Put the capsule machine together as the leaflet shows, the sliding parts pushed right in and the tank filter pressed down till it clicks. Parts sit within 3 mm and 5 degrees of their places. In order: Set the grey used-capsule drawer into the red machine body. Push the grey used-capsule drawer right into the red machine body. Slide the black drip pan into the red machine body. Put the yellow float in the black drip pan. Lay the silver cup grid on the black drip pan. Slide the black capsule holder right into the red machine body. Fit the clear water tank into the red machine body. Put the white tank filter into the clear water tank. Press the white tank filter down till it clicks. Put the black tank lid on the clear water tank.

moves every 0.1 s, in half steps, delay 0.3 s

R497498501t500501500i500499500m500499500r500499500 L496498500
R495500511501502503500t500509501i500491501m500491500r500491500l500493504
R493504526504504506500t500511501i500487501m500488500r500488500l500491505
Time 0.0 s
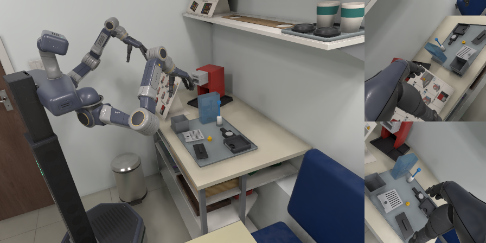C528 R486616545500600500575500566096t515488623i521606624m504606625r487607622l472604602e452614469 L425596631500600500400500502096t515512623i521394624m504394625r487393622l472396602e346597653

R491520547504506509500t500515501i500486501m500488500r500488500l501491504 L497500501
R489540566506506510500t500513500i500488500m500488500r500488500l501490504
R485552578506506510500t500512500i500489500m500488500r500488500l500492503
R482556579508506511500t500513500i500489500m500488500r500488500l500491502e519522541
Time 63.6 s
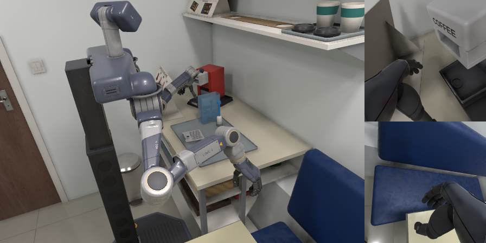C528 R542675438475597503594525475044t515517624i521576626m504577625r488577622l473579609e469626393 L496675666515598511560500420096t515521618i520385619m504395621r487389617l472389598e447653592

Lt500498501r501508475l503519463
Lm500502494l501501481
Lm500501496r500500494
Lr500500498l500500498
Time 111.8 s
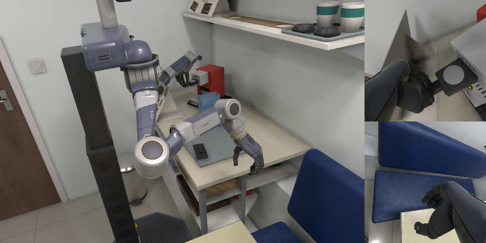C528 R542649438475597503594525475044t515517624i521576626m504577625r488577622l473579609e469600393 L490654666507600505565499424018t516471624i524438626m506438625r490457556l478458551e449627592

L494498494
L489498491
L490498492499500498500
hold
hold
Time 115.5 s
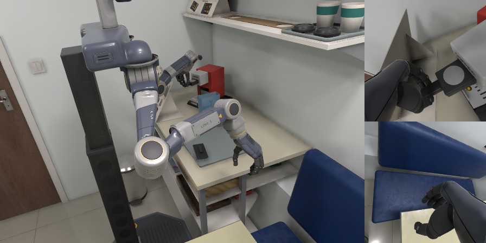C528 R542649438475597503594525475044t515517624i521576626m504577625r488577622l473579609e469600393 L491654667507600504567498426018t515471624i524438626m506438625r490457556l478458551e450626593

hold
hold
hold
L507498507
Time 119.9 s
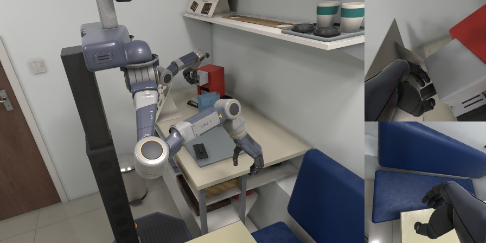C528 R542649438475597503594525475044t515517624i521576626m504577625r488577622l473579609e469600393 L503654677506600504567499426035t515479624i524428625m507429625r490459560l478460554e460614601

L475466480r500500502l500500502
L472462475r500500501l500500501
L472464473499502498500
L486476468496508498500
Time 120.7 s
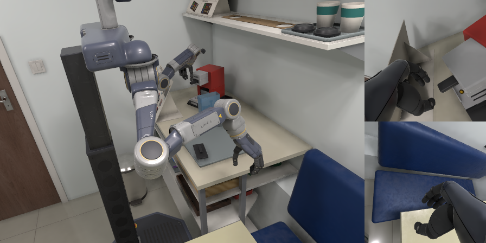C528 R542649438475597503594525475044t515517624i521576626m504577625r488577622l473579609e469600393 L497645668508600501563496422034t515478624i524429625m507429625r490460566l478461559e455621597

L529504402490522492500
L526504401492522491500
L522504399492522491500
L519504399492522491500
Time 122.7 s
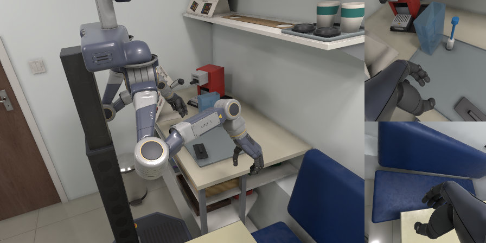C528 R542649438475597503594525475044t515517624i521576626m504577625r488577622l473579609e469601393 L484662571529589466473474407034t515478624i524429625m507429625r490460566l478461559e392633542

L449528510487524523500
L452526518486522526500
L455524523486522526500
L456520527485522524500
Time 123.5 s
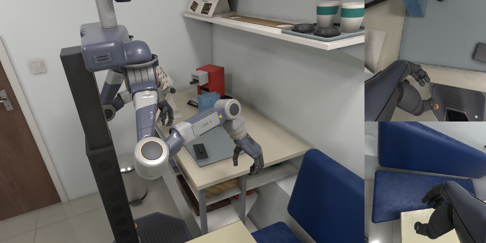C528 R542649438475597503594525475044t515517624i521576626m504577625r488577622l473579609e469601393 L459675573481581444454443432034t515478624i524429625m507429625r490460566l478461559e392633541

L486508512493510504500
L492504506
hold
hold
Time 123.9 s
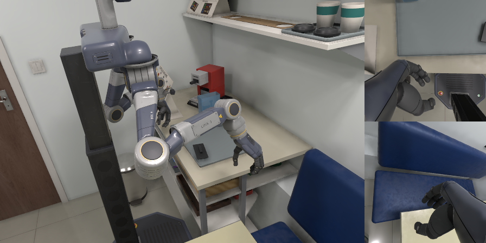C528 R542649438475597503594525475044t515517624i521576626m504577625r488577622l473579609e469601393 L453677577468574441453434442034t515478624i524429625m507429625r490460566l478461559e399636544

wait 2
L498502501
hold
L497500502
hold
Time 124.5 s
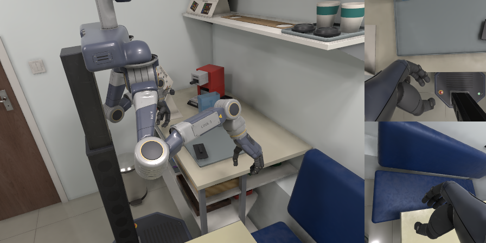C528 R542649438475597503594525475044t515517624i521576626m504577625r488577622l473579609e469601393 L453677577468574441453434442034t515478624i524429625m507429625r490460566l478461559e399636544

L498500501
hold
Rt500499500i500502500
Rt500492501i501510501m501505501r500493498l500498500
Rt500482501i502518501m501516502r501474484l503482496
Rt500475499i503525499m502524501r502465464l506463479
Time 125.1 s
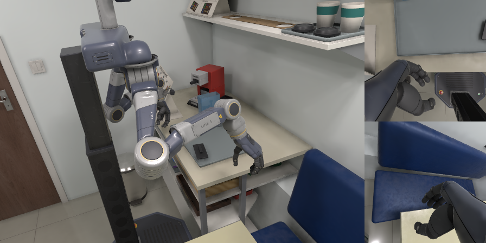C528 R542649438475597503594525475045t515517624i521577626m504577625r488577622l473579609e469601393 L453678578468574441453433442034t515478624i524429625m507429625r490460566l478461559e399636544

Rt500479497i502517498m502523499r502474455l505465461
Ri501511497m502515498r501489466l502480460
hold
Rt500498500l500501490
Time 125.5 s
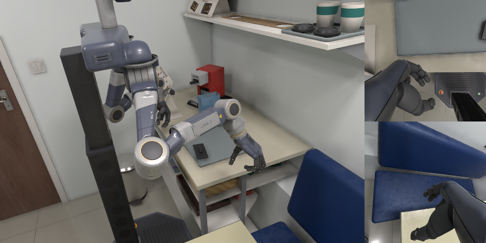C528 R542649438475597503594525475093t515493624i523602625m506600626r489541587l478543588e469601393 L453678578468574441453434442034t515478624i524429625m507429625r490460566l478461559e399636544

Ri500501500r501499497l501499497
Rr501500498l501500498
Rr500501496l501500497 B499506505
Rl501500498 B495519517
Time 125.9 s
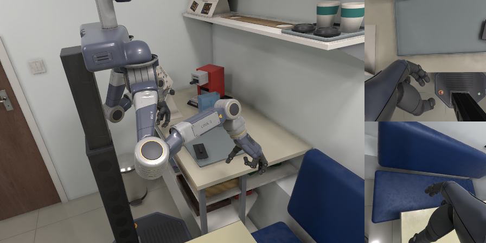C528 R542649438475597503594525475096t515487623i524606624m507606625r490539570l478539563e469601393 L453678578468574441453434442034t515478624i524429625m507429625r490460566l478461559e399636544

Rr500500498l500500499 B491534530
Rr500500499l500501499 L490502511498500501500 B489545540
B488549543
B488545540
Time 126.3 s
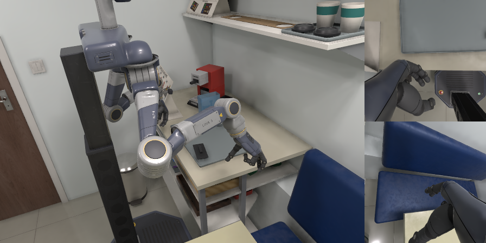C528 R542650449475597503595525480096t515488623i524606624m507606625r490540567l479538560e470601402 L446677584470574440456434440034t515478624i524429625m507429625r490460566l478461559e392636549

B491534531
B495519518
B500509509
B506514514
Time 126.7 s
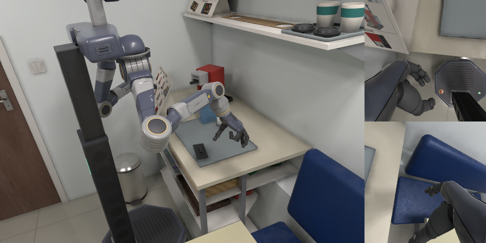C528 R534649481476597498597524490096t515488623i524606624m507606625r490540566l479539559e470601420 L424678604477573436463433436034t515478624i524429625m507429625r490460566l478461559e379636560

B512528528
B516540539
B518546544
B517544542
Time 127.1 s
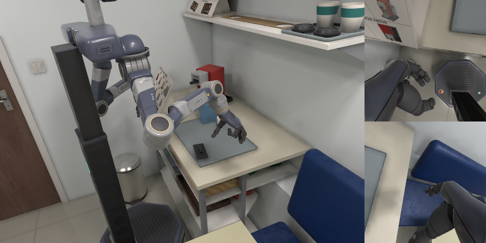C528 R535650489475597499597525495096t515488623i524606624m507606625r490540566l479539559e471600430 L419677607480574436466434433034t515478624i524429625m507429625r490460566l478461559e372636565

B513534532
B507519518
hold
hold
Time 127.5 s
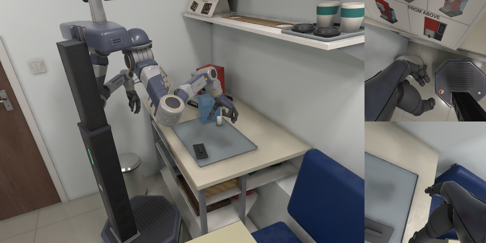C528 R533649531476597494597524507096t515488623i524606624m507606625r490540566l479539559e479601459 L403678633489573433475432431034t515478624i524429625m507429625r490460566l478461559e365636580

hold
hold
hold
hold
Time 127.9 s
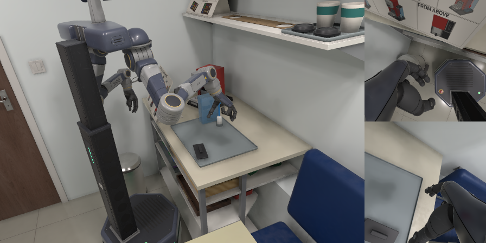C528 R533650532476597495597525509096t515488623i524606624m507606625r490540566l479539559e479600466 L401677632489574434476433429034t515478624i524429625m507429625r490460566l478461559e362636584

hold
hold
hold
hold
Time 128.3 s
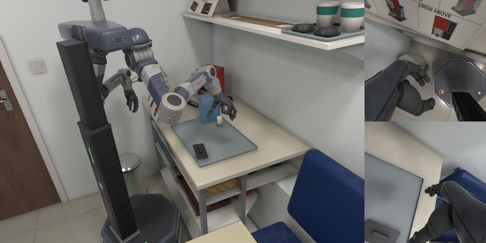C528 R533649534476597494597525509096t515488623i524606624m507606625r490540566l479539559e480601466 L401678634490574433476433430034t515478624i524429625m507429625r490460566l478461559e362636584

R499504502 L498506500
R497516503e500518500 L497518503e500518500
R496530501e500534500 L496532501e500536502
R498536499e502542500 L498538500e502544501
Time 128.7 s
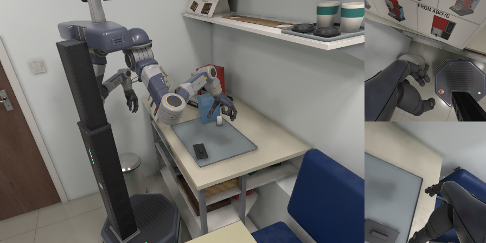C528 R533650533476597494597525509096t515488623i524606624m507606625r490540566l479539559e480601466 L401677634489574433476433430034t515478624i524429625m507429625r490460566l478461559e362636584

R500532498e502534500 L500532498e502536500
R498520500e500522500 L498520499e500522500
hold
hold
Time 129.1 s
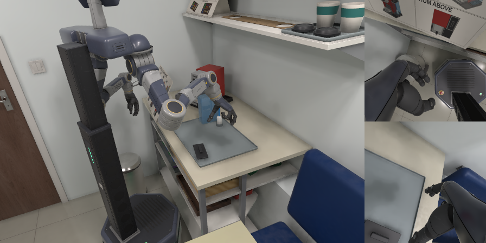C528 R533657534476597494597525509096t515488623i524606624m507606625r490540566l479539559e480607466 L401685634489574433476433430034t515478624i524429625m507429625r490460566l478461559e362642584

L498500500
hold
hold
R494494508503498493500t500508501i500492501m500491500
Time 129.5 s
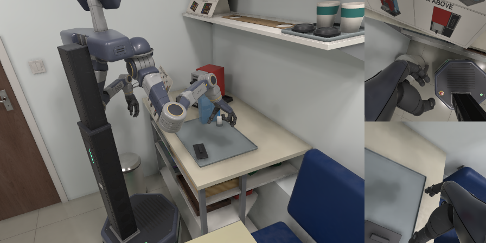C528 R533658534476597494597525509096t515488623i524606624m507606625r490540566l479539559e480610466 L401686634489574433476433430034t515478624i524429625m507429625r490460566l478461559e362645584

R486488520505494486500t500511501i500488501m500487500
R481488533508490480500t500512501i500487500m500488500
R477490542509490475500t500512500i500489500m500488500
R473492552510490473500t500512500i500488500m500488500
R471492560511490475500t500512500i500487500m500488500
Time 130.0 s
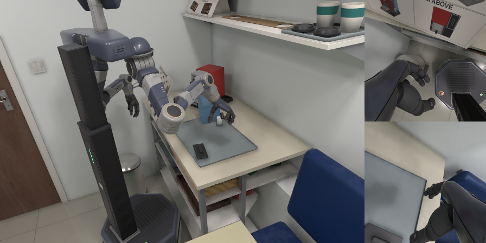C528 R531657538485599497598515514081t515498624i523594625m507595625r490540566l479539559e477612466 L401686634489574433476433430034t515478624i524429625m507429625r490460566l478461559e362645584

R469490569511490475500t500512500i500488500m500488500e499528521
R466488576509490475500t500511500i500488500m500488500
R467488580508492480500t500510500i500488500m500488500
R468490582507494484500t500509500i500495500m500489500
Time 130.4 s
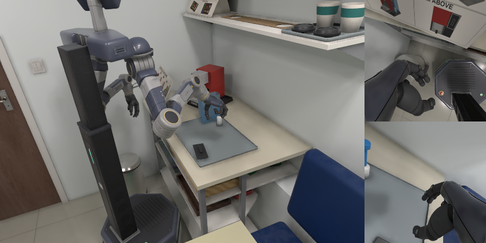C528 R527655551505600504597494522051t515513624i523578625m507580625r490540566l479539559e474618469 L401686634490574433476433430034t515478624i524429625m507429625r490460566l478461559e362645584

R468490584505494485500t500509500i500495500m500495500
R470488583503496487500t500503500i500497500m500497500
R472488581502498489500t500504500
R472486581502498489500t500504499i500498499m500497499e525536591
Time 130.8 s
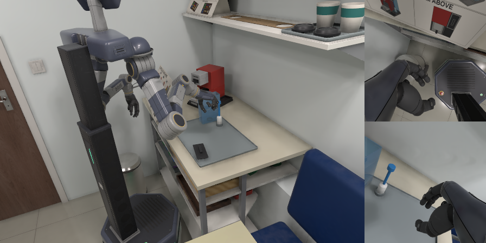C528 R521653567517598509595482526030t515523625i523569625m507567625r490540566l479539559e478625477 L401686634489574433476433430034t515478624i524429625m507429625r490460566l478461559e362645584

R472486583502496489500t500502500i500499500m500499500e524528591
R472486583502496489500e518524592
R472486583502496489500e517514590
R472486583502496489500e521504588
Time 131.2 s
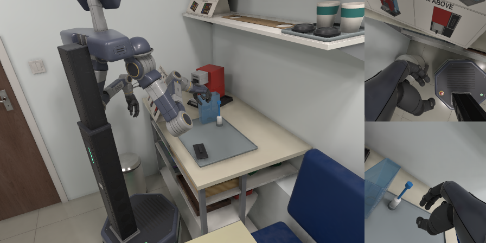C528 R515650588526596511592472528021t515529624i523565625m507565625r490540566l479539559e485636502 L401686634489574433476433430034t515478624i524429625m507429625r490460566l478461559e362645584

R473486578502494489500e521496581
R477488569504494489500e518492568
R483496549504496489500e513492544
R489502531502496491500
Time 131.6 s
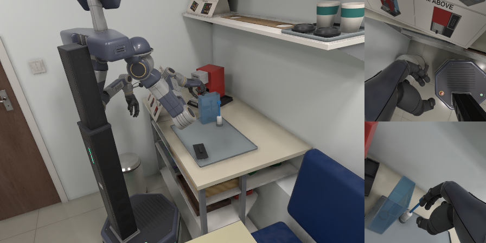C528 R510647606533594512589465531022t515528624i523565625m507565625r490540566l479539559e489637521 L401686634489574433476433430034t515478624i524429625m507429625r490460566l478461559e362645584

R495502515503496495500
R497500503501498498500
hold
hold
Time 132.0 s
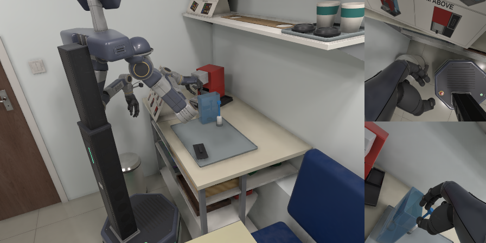C528 R508647615538591514585459533022t515528624i523565625m507565625r490540566l479539559e491636528 L401686634490574433476433430034t515478624i524429625m507429625r490460566l478461559e362645584

R504520499
R507540503
R507546503
R508542500
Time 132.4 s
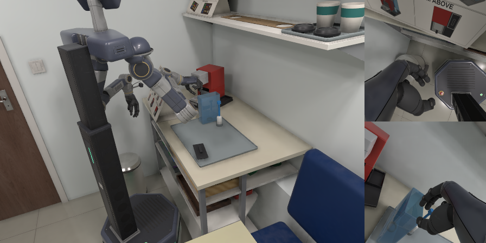C528 R508647615538591514585459533022t515528624i523565625m507565625r490540566l479539559e491636528 L401686634490574433476433430034t515478624i524429625m507429625r490460566l478461559e362645584

R506536501
R504530501e498502492
R502518500e503498495
hold
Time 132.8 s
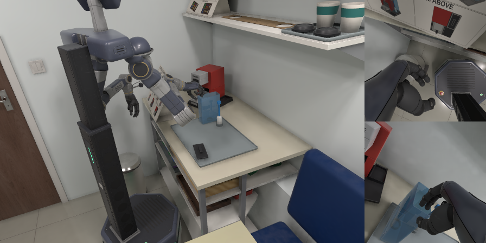C528 R510657615538591514585459532022t515528624i523565625m507565625r490540566l479539559e488638525 L401686634490574433476433430034t515478624i524429625m507429625r490460566l478461559e362645584

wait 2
Rt500505500i500495500m500495500
hold
Rt500505500i500495500m500495500
Rt500505500i500494500m500495500
